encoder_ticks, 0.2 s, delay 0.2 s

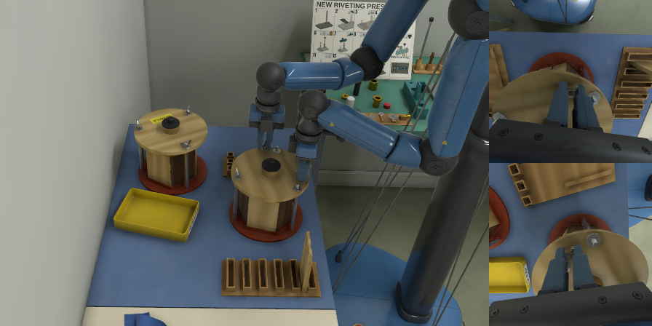R joints -34 21 81 0 -103 -59, 480 57 198, -1 0 -100, -100 -6 1, 13. L joints -11 -9 117 0 -109 10, 368 158 191, 0 0 -100, 3 100 0, 13. Torso joints 828. Base. Camera 448 1275 1149, 5 -76 -64, -99 -11 5
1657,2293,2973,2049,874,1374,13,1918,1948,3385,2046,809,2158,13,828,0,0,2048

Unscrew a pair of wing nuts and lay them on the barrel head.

1656,2292,2948,2044,903,1104,30,1918,1948,3375,2045,818,2150,30,828,0,0,2048
